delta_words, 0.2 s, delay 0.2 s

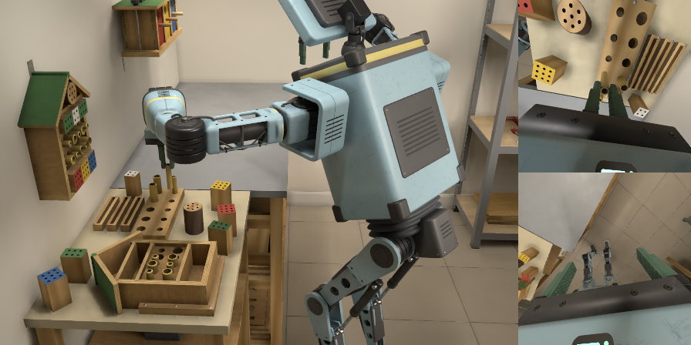R 188 490 1871, 0 100 0, 73 0 68, 110. L -287 710 1477, 0 100 0, -100 0 6, 15. Base. Camera 1665, -1 45 89, 100 1 0

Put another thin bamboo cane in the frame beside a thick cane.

R near 1 L right 16 up 30 near 96 tipaway 0 close 15 B500500500
